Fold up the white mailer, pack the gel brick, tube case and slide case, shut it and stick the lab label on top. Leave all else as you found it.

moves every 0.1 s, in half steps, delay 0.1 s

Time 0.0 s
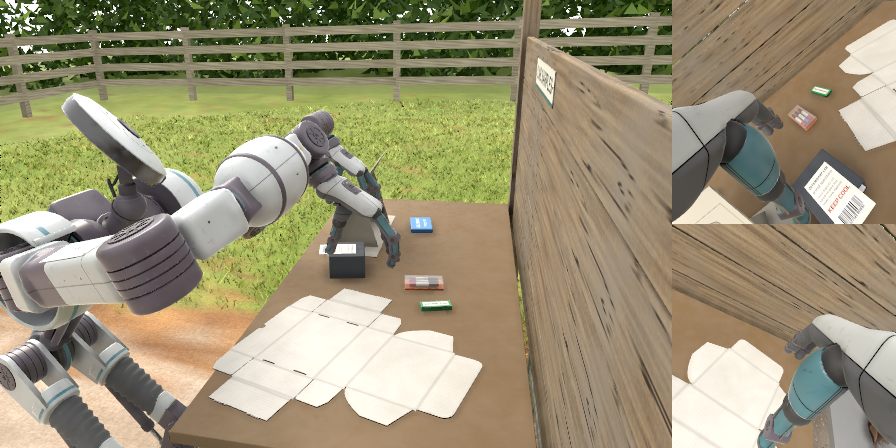C521 R508618522500600501590500457119t521486652i530630654m506630655e428583434 L506634657500600500410499544119t521513652i530370654m506370654e419663709

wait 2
R500502500
Re500496500 L500502500e496498499
Le492496499
Re498490498 Le490494500
Re498492498 Le489494498
Re498488498 Le489492498
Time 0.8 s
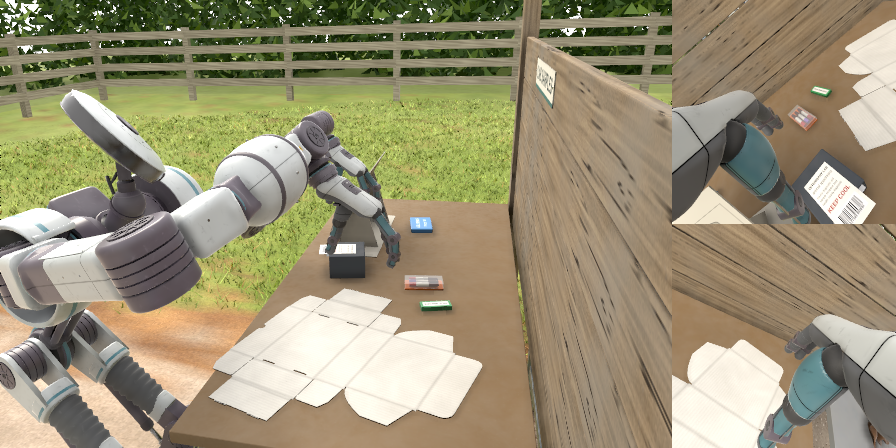C521 R508618522500600501590500457119t521486652i530630654m506630655e427582434 L506634657500600500410499544119t521513652i530370654m506370654e418662709

Re498486498 Le486490498
Re498486498 Le485490496
R500502500e496482499 L500502500e483488497
Re496482499 Le481488495
Re496482499 Le481486495
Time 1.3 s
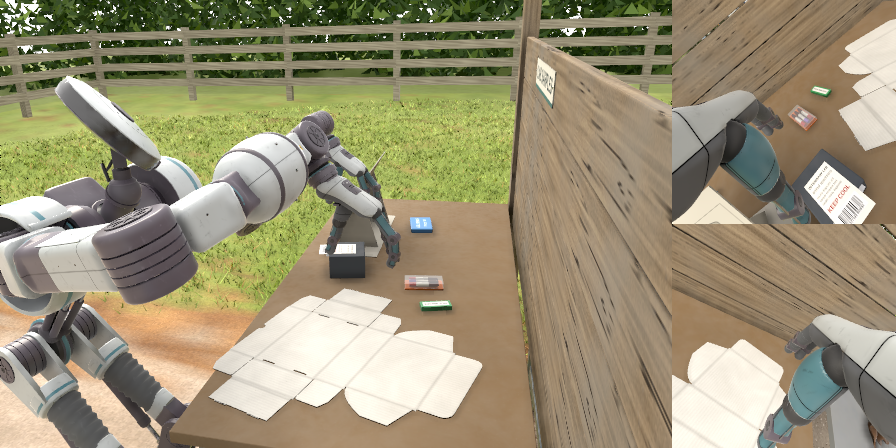C521 R508618522500600501590500457119t521486652i530630654m506630655e427578433 L506634657499600500410499544119t521513652i530370654m506370654e414660709

Re496478499 Le481486495
Re496480499 Le481486495
Re498480498 Le481486493
Re498478498 L498502500e478484492
Re496476499 Le476484492
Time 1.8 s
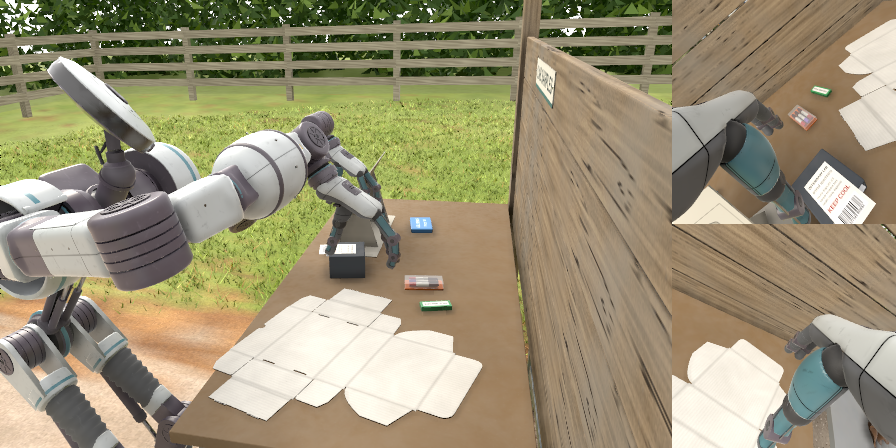C521 R508619522500600500590500457119t521486652i530630654m506630655e426573433 L506634657500600500410499544119t521513652i530370654m506370654e410656707

Re496478499 Le479482493
Re496480499 Le481484493
Re498480500 Le482484491
R500500500e496476501 Le482482491
Re496476501 Le480482491
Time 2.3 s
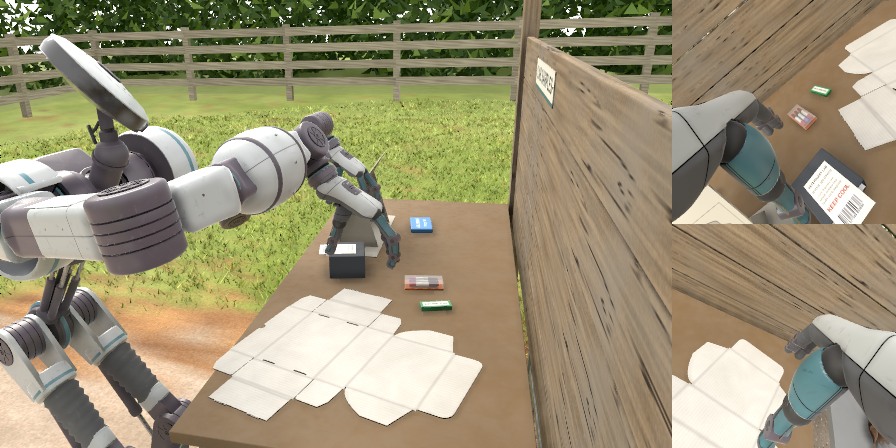C521 R508619522500600501590500457119t521486652i530630654m506630655e425568433 L506635657499600500410499544119t521513652i530370654m506370654e404652706

Re496476501 L500502502e480482491
Re496476501 Le482482489
Re496474503 Le480482489
Re494474503 Le480480489
Re494474503 L498500500e480480489
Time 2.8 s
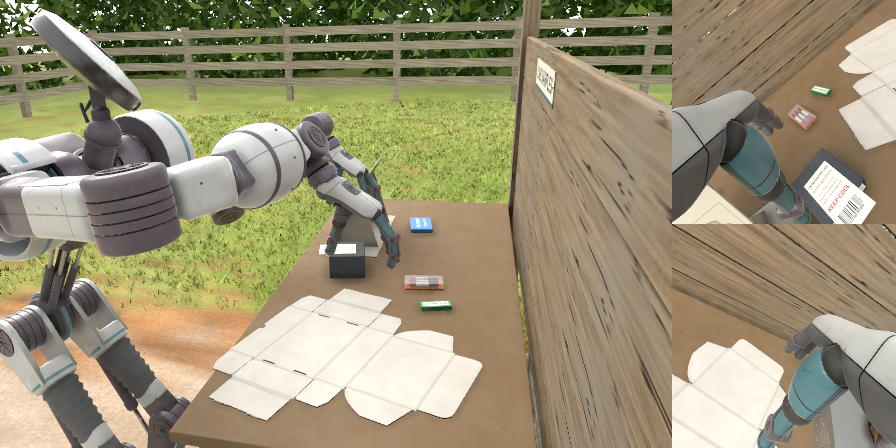C521 R508619522500600500590500456119t521486652i530630654m506630655e424561434 L506635657500600500410500544119t521513652i530370654m506370654e400648703

Re494474503 L498500500502500500500e482480489
Re493474505 Le482480489
Re493472505 Le482478487
R498500500e491468508 L500500500500500500500e480476487
R498500500e489464508 Le480476487
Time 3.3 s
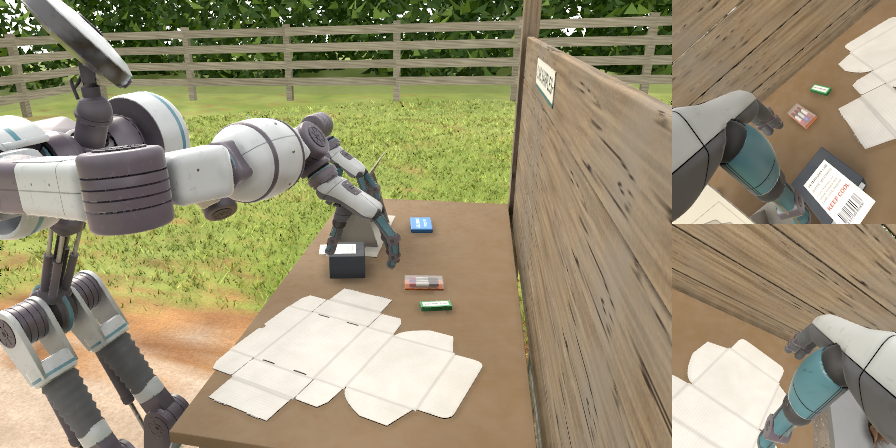C521 R508619522500600500590500457119t521486652i530630654m506630655e423555435 L506635657499600501410499544119t521513652i530370654m506370654e395642701

Re490464510 L498500500e480478487
Re490472510 Le484480489
Re491478508 Le486484490
R500498500e493482507 Le490488491
Re493484505 Le493490493
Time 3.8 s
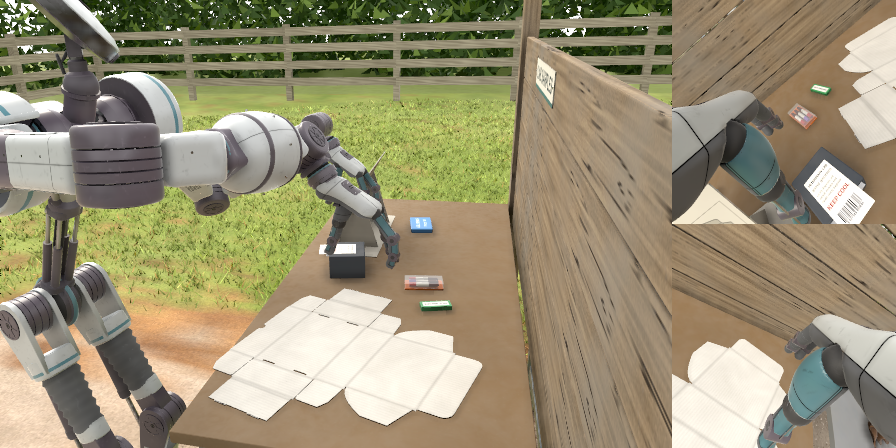C521 R508619522500600500590500456119t521486652i530630654m506630655e421547437 L506635657499600501410499544119t521513652i530370654m506370654e390637698

L500496500
Re494488503 Le495494497
R500498500
L502494500
hold
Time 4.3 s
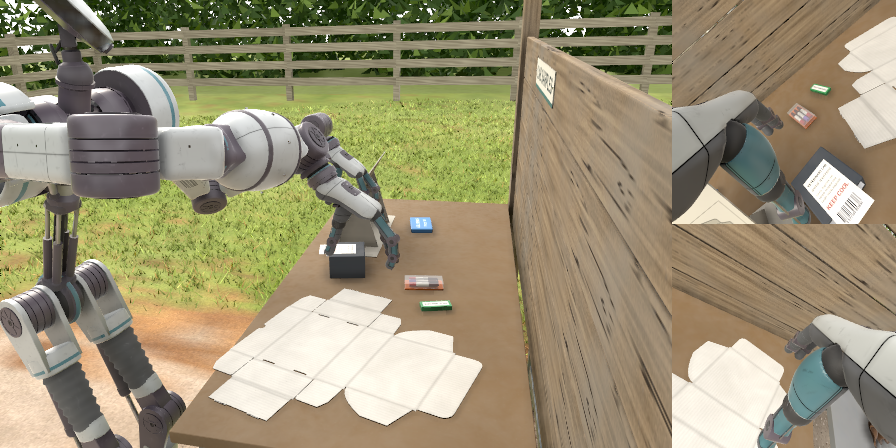C521 R507619522500600500590500457119t521486652i530630654m506630655e419543439 L506635657499600501410499544119t521513652i530370654m506370654e389635696

hold
hold
hold
hold
B497499506
B490496520
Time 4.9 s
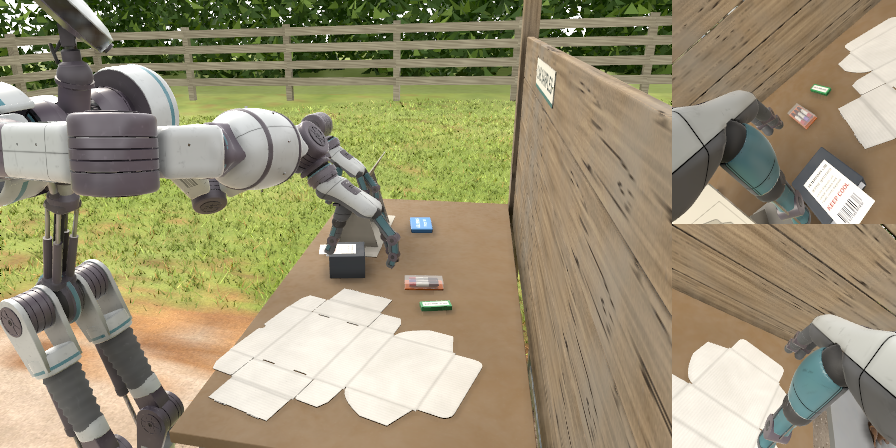C521 R508619522500600501590500456119t521486652i530630654m506630655e419544439 L506634657499600501410499544119t521513652i530370654m506370654e389635696

B481492539
R492494503 B473488555
B468486566
B466485570
B468486567
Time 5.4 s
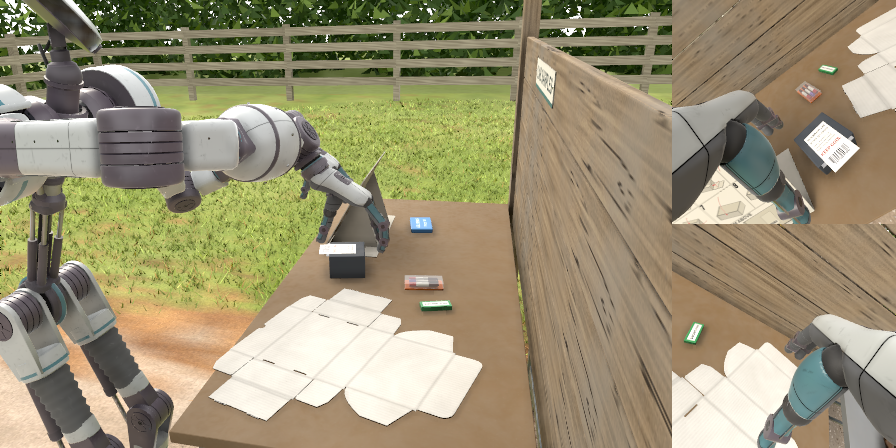C521 R504619542500600501594500467119t521486652i530630654m506630655e426544451 L486635676499600501406499533119t521513652i530370654m506370654e360635702

B472488557
B479491543
B488495525
hold
hold
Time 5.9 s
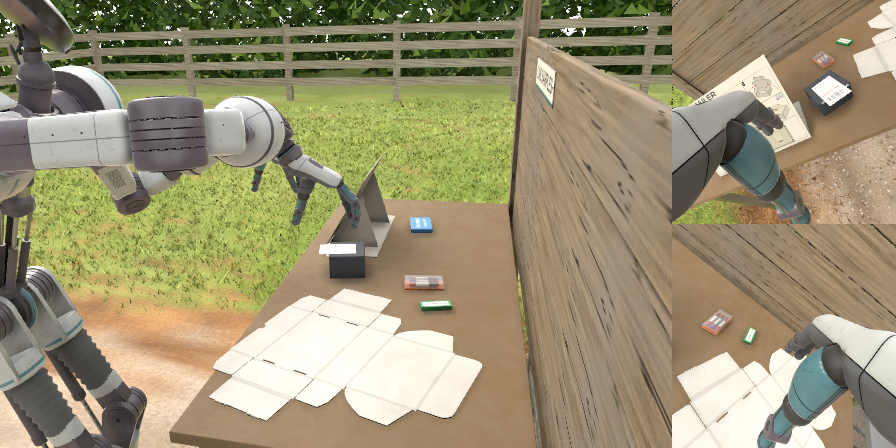C521 R488618576501600500599499487119t521486652i530630654m506630655e431544469 L444634703500600500401500513119t521514652i530370654m506370654e321635703

hold
hold
hold
hold
hold
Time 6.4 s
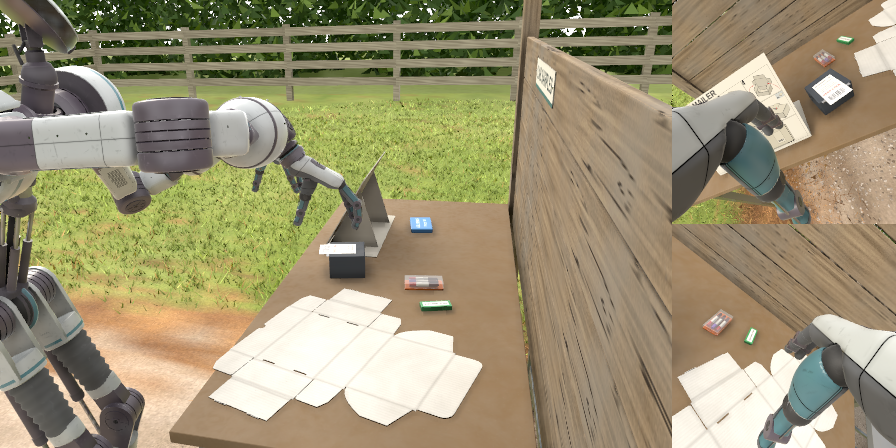C521 R489619575500600501599500487119t521486652i530630654m506630655e431544468 L445634703499600500401499513119t521514652i530370654m506370654e322635704

hold
hold
hold
hold
Li499500500m500508500
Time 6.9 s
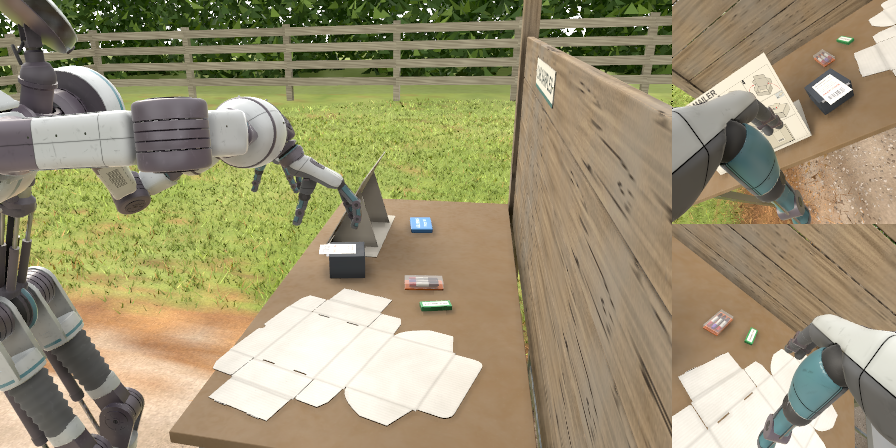C521 R489619576500600501599500487119t521486652i530630654m506630655e431544468 L445634703499600500401499513119t521514652i530370654m506370654e321635704

R500500500 Li496500500m500532494
Li493500499m501561471
Li493500499m502562446
Lm502537453
hold
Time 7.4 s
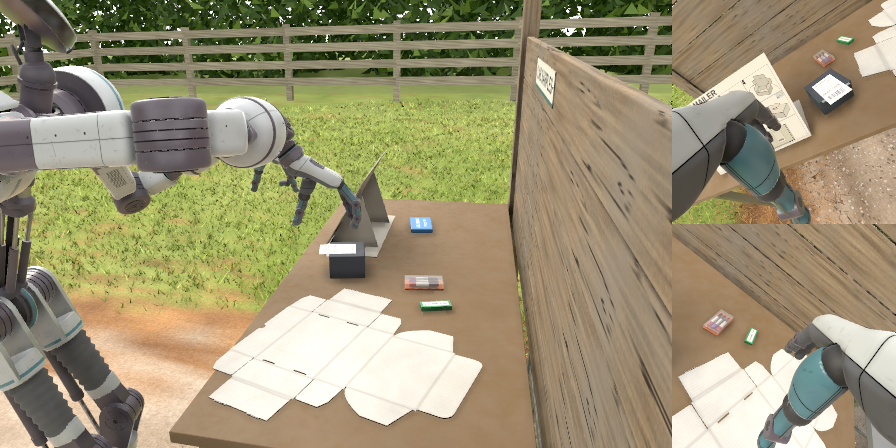C521 R489619576500600501599500487119t521486652i530630654m506630655e431544468 L445634703499600500401499513092t521514652i523371653m507433624e321635704

Lm501503491
Lm501501493
hold
Rm500499500
Ri497500500m500482500
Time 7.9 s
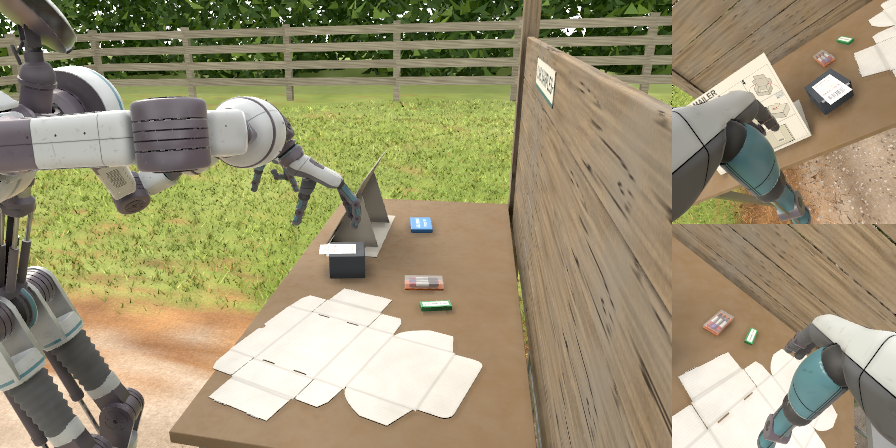C521 R489618576500600501599500487119t521486652i530630654m506630655e431544468 L445634703499600500401499513086t521514652i521371653m509445593e321635704

Ri494500500m500450485
Ri493500499m502434457
Ri495500499m503449443
Rm503477457
Rm501494481
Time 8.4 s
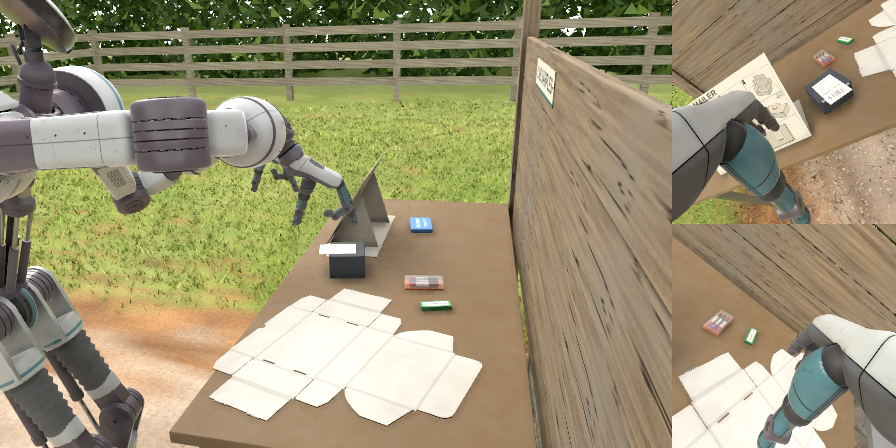C521 R489618576500600501599500487088t521486652i523629653m508560613e431544468 L445634703499600500401499513086t521514652i521371653m509445593e321635704

Rm500499494
hold
Rm500500499
R498502498t500501500i499493502 L500502498t500499500i500507502
R481514485500490500500t500504501i500488502 L510506476500512500500t500496501i500511502
R460532466500478498500t500507501i500486501 L524512447498528500500t500493501i500513501
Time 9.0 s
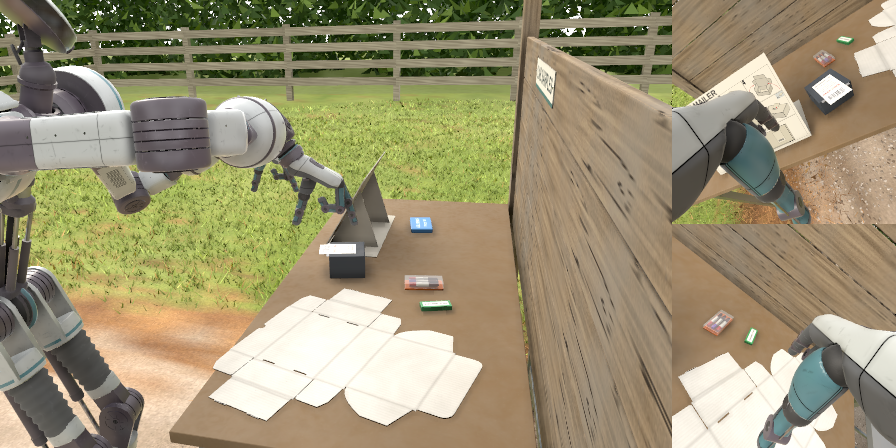C521 R489618576500600501599500487084t522487652i522628653m508555593e431544468 L445634703499600500401499513084t521513652i521372653m509445593e321635704

R438554444502466498500t500509501i500488500 L538516414498546498500t500491501i500512500
R421568428502458498500t500510500i500490500e449530391 L546520391498558498500t500490501i500510500
R411576420502452500500t500511500i500490499e434532377 L552522376498566498500t500489500i500510500
R407576418504448499500t499511500i500490493e424534377 L554524373496568499500t500489500i500510494e581486513
R407578418504448499500t499511500i501490488e414538379 L554526373496568499500t500489500i501510489e592490505
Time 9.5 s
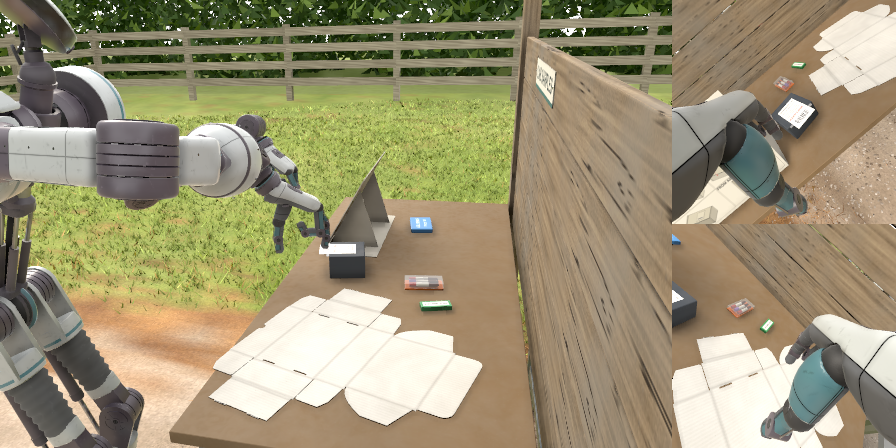C521 R473632562502600501599498516060t522501653i522607654m509555593e421550447 L454639682500600500414500550061t522500654i522392655m509445593e331632707

R405578419502450498500t500509498i502491484e410534388 L555528373496568499500t500491498i502509484e605492496
R407576420502450498500t501510491i501496492e405528396 L555526371496568499500t500490492i501504492e615494484
R407578418502448500500t502511484i501497494e403522405 L555526371494568499500t502489484i502504492e623504469
R407578418504448499500t502510483i501498497e404512415 L555526369494568499500t502490483e630512452
R407580418504450499500t500509496i501494496m500500499e411502428 L555526369496568499500t500495495i500502499e633518435
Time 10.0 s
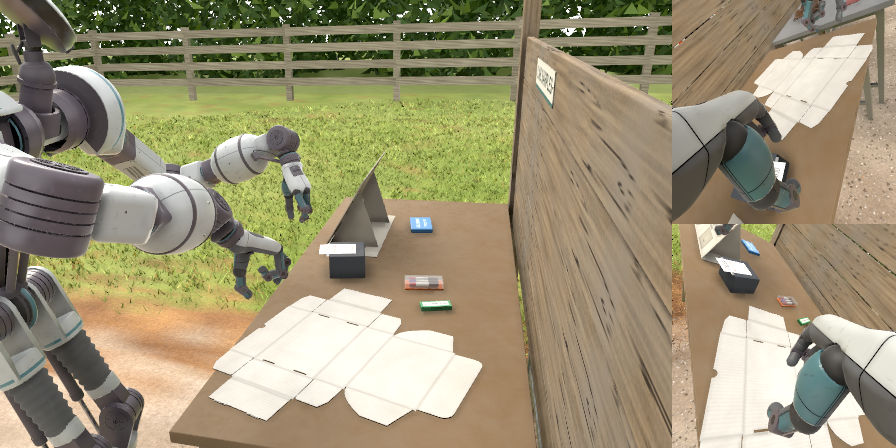C521 R450651543504600503582495557035t523519645i524594638m509555593e399558421 L466645650499600497456502590036t523482645i524406638m509445593e358630705

R414582425502454500500t499496505i500500499m500499500 L553526371496570499500t500493501i501508497m500500498e634518418
R426584435502458500500t501500497e445504463 L554530373496570499500t500500497i500500499m499500500
R453586459502470500500t501500494m500500501e466532479 L549548382496574499500t500502497m500500501
R479584483500484502500e489552496 L545568393496578499500t500502496e612496408
R498572498t500500497e506552509 L528590428498568498500t501500498e581484442
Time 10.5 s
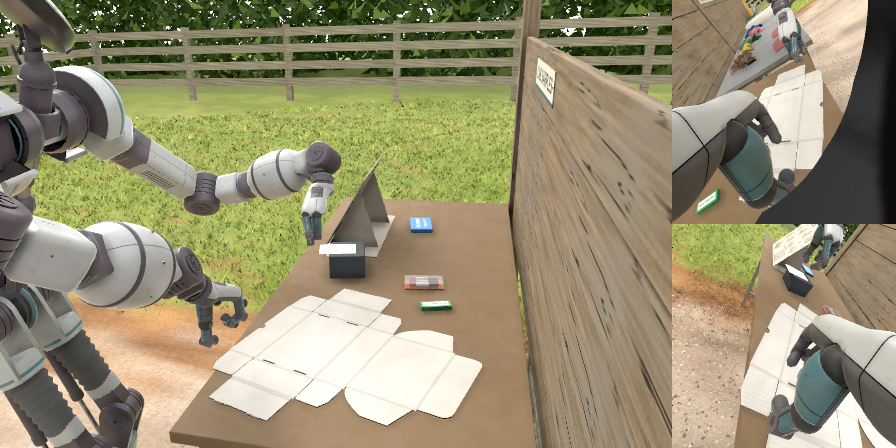C521 R430671527505600506555492583029t524524636i524592635m509554593e382561408 L479653619498600495517506598028t524475636i525409635m508446592e390634684

R505556505t500500499e510542512 L513602467498550498500e543490466
R501534506e505528507 L497602494500528498500
R499514504e503512504 L491586497500514498500
L493564493
L492554491
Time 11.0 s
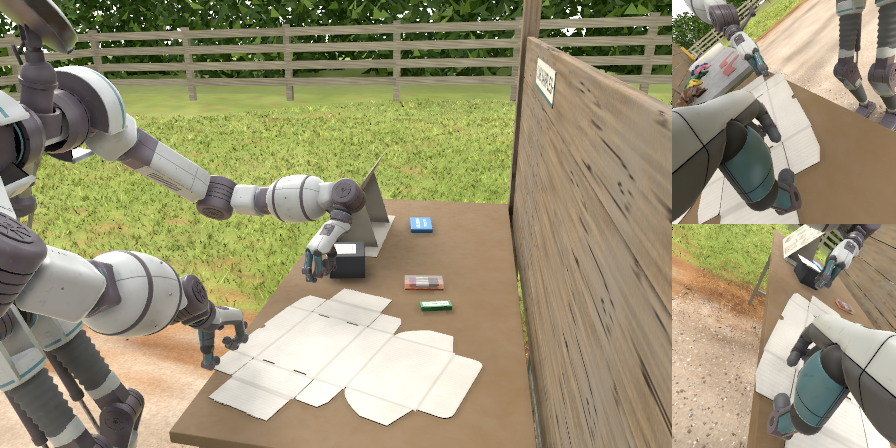C521 R430684527504600505553494584029t524524633i524592635m509554593e383570410 L482676609496600494553507584028t524475634i525408635m509445593e401633674

L497536496
L500514500
hold
hold
hold
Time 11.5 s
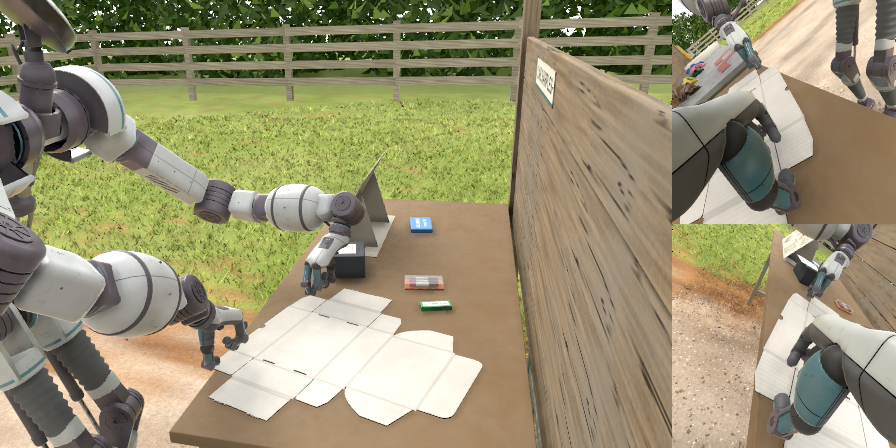C521 R430684527504600506554493584029t524524633i524592635m509554593e383570410 L481684608496600495553507584028t524475634i525408635m509445593e400636672

R499506494 L499504492
R499520480 L493520473
R497530470 L489532461
R496526478 L493526471
R499514492 L498512490
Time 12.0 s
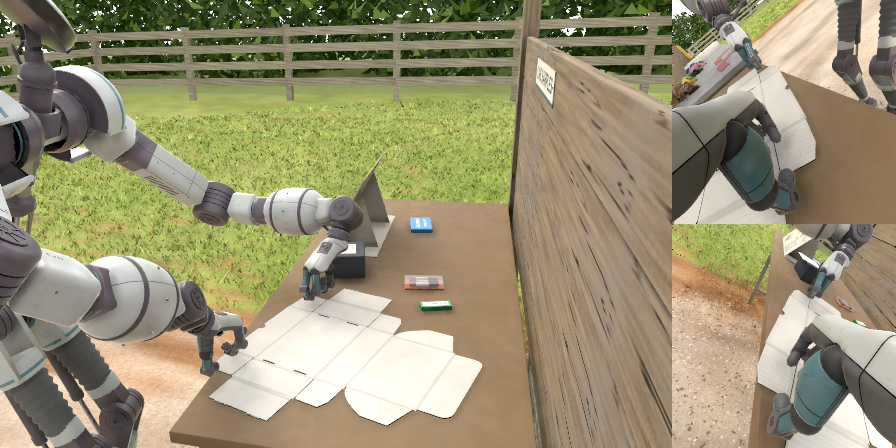C521 R430687524504600505554494584029t524524633i524592635m509554593e382571409 L480687604496600494553507584028t524475634i525408635m509445593e399638670

R500506502 L500508502
R500506502 L498510502
R500508502 L500510500
R502508502 L497508496
R506508509 L494508489
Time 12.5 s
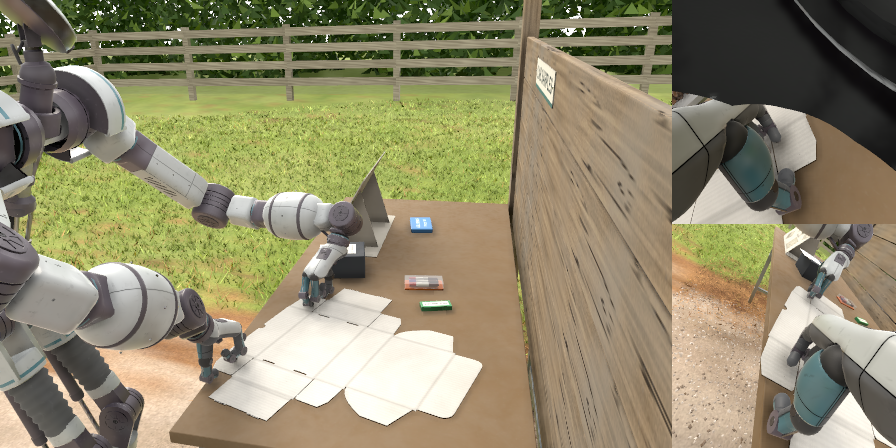C521 R430689523504600505554493584029t524524633i524592635m509554593e381573409 L480690602496600494553507584028t525475633i525408635m509445593e399638669

R511508516 L489508484t499501500
R513508518 L489506482
R511506516 L489506484
R508506511 L491506485t500501501
R508508511 L494506489
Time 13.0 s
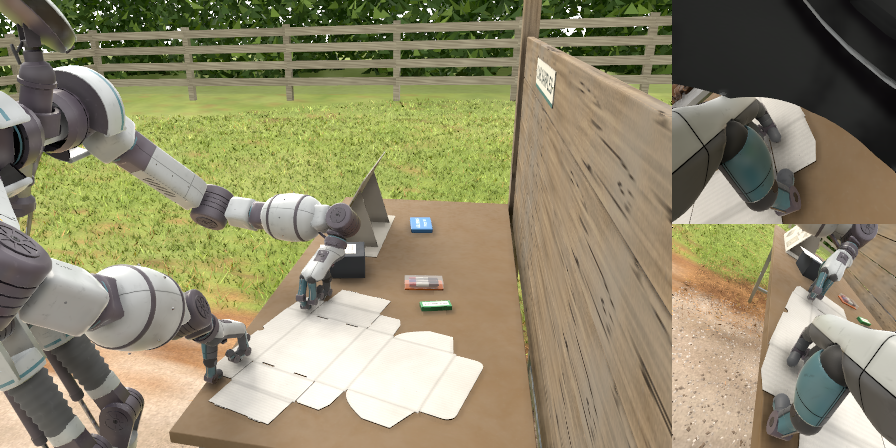C521 R431691525503600505554494584029t524523634i525592635m509554593e384575411 L478690600497600495553506584029t524476632i525408635m509445593e398639669

Rt500502499 Lt500500501
hold
Rt500503499
hold
Lt501500502
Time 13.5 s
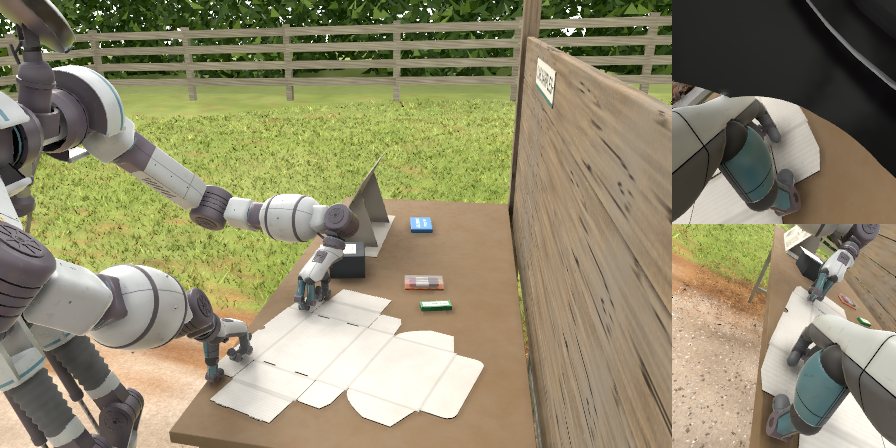C521 R432691527503600505554494584030t524523634i524592635m509554593e385576412 L477690598497600495553506584029t524476633i525408635m509445593e398640668

R503504506502498500500t500503499 L499504494498498502500
R504500510502496500500i500500501 L496498487498496502500
R504498510t500503499
L499500492
R502492500 L500492498498500500500
R500482500i500499500 L500484498
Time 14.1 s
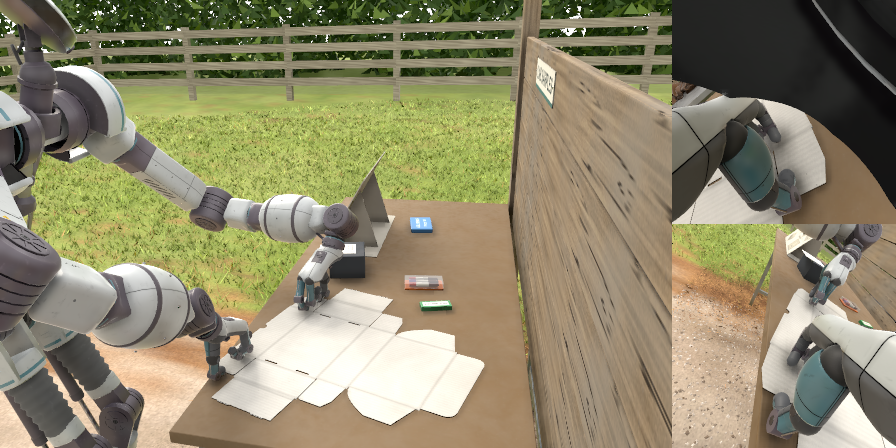C521 R432691528503600506552493585028t525525633i524593635m509554593e386575413 L477689597496600495552506585029t525476634i525408635m509445593e398640668

R503468504t499500500 L498470498t500500499
R503460508t500499500 L495460493
R509456515 L491454485
R514456520t500499500 L488454478
R517458530 L485458472
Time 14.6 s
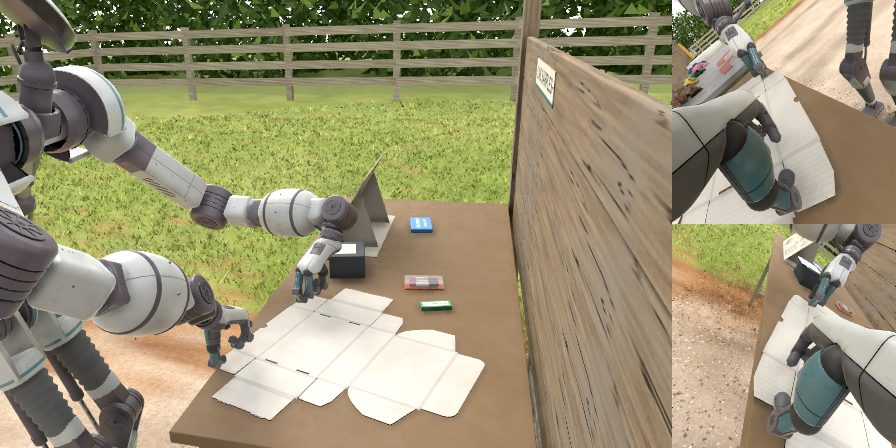C521 R433683529504600506552493585028t524525633i524592636m509554593e387570412 L476682595496600494552507585029t525476634i525408635m509445593e398639669

R520462533 L482462467
R522468537 L479468463
R522476537e537482528 L478474463
R515486526e528488522 L483486474
R506494513e514494510
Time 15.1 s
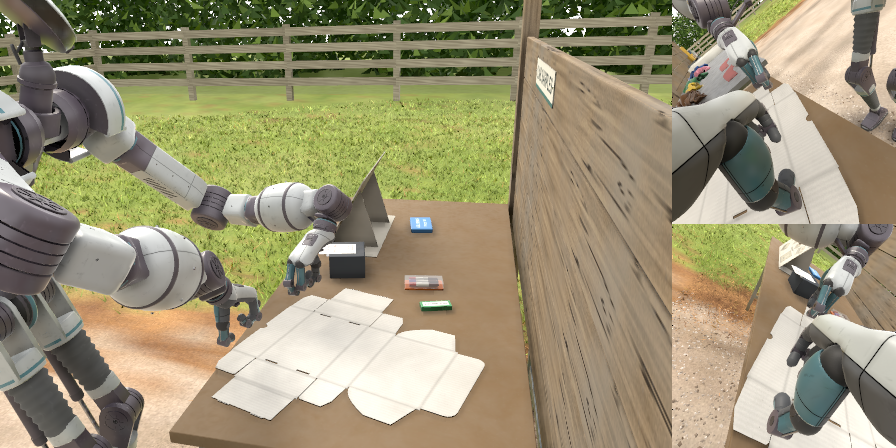C521 R438674538503600506552493585028t524525633i524592636m509554593e394565417 L471673587497600495552506585029t525476634i525408635m509445593e399640668

Re502502502
hold
L500498498
Re495508497
Re488522492
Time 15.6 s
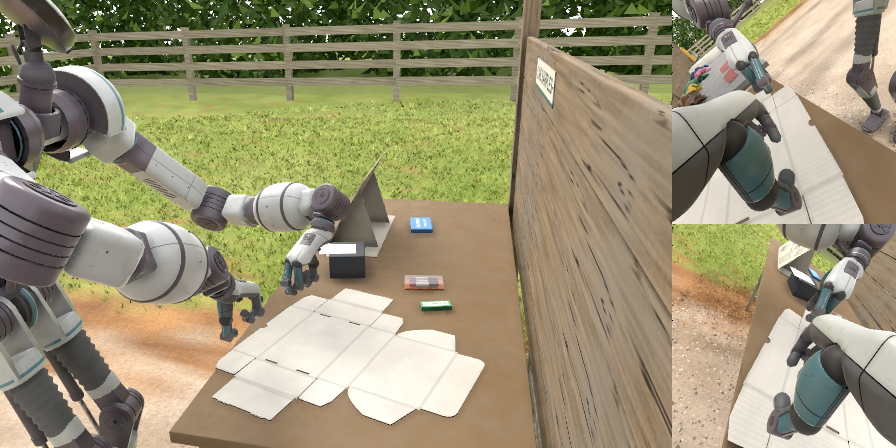C521 R439674539504600506552493585028t524525633i524592636m509554593e396564418 L470672585496600494552507585029t525476634i525408635m509445593e399640667

Re480534487
Re475540486
Re473542486
Re474544488
Re472546489
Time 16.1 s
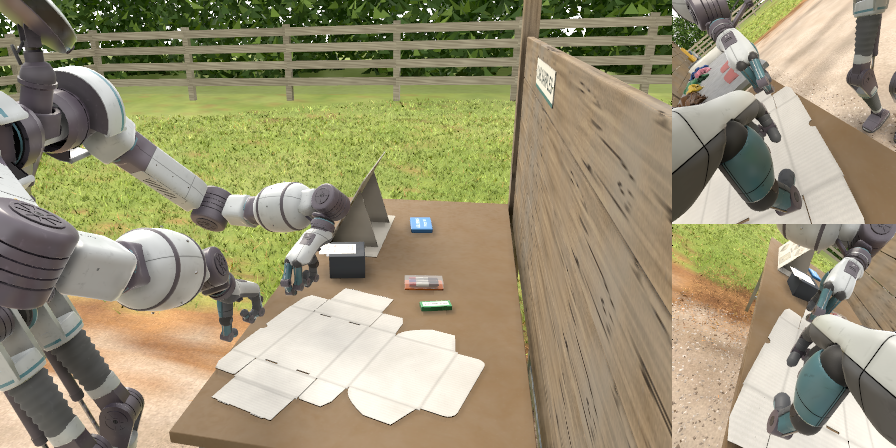C521 R439674539503600506552493585028t524525633i524592636m509554593e392571416 L470672585496600494552507585029t525476634i525408635m509445593e399640667

R502498500e472544489
Re472546491
Re470548493
R502500500500498498500e471546495
R500500500e471546497
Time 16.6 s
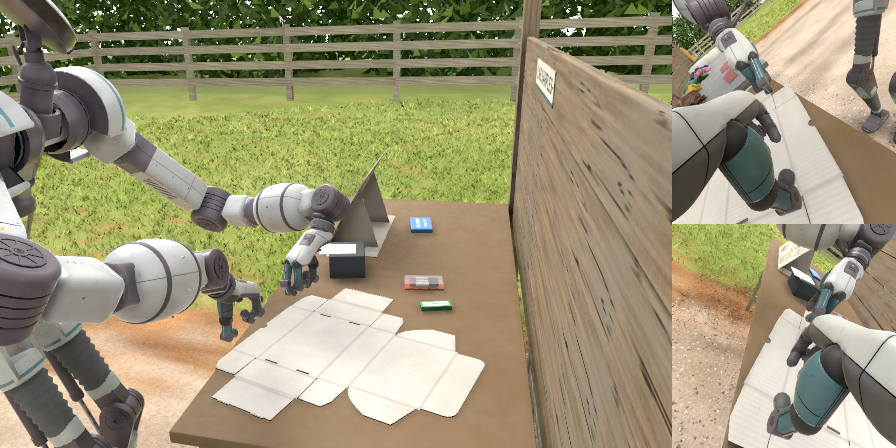C521 R439674539503600506552493585028t524525633i524592636m509554593e385582413 L470672585496600494552507585029t525476634i525408635m509445593e399640667

Re471548497
Re471546499
Re472546501
Re472546503
Re472548503
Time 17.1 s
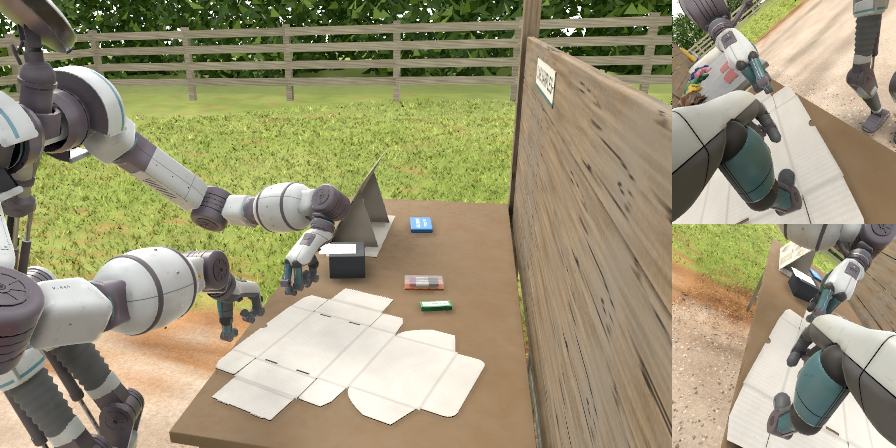C521 R439673539504600506551493586028t524525633i524592636m509554593e378594413 L470672585496600494552507585029t525476634i525408635m509445593e399640667

Re472548505
Re471548507
Re471546509
Re471546511
R500502502e472548513
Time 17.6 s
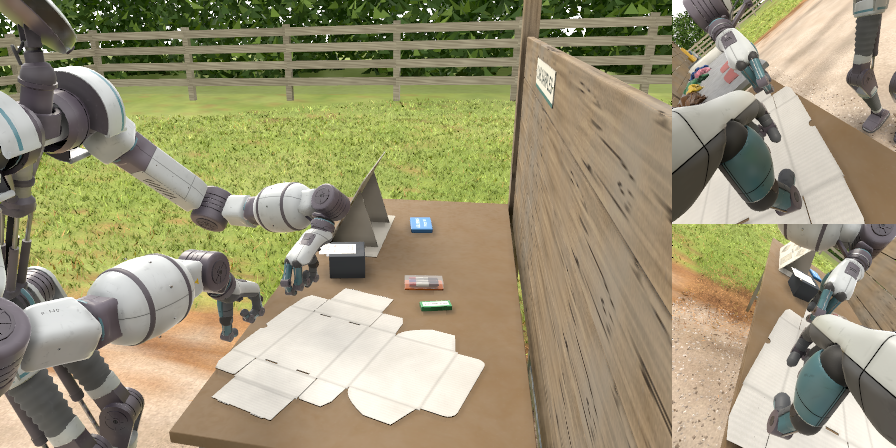C521 R439673539504600506551493586028t524525633i524592636m509554593e371605414 L470672585496600494552507585029t525476634i525408635m509445593e399640667

Re472548513
Re470548515
Re468550518
Re469550520
R500500500e471548519 L500500502
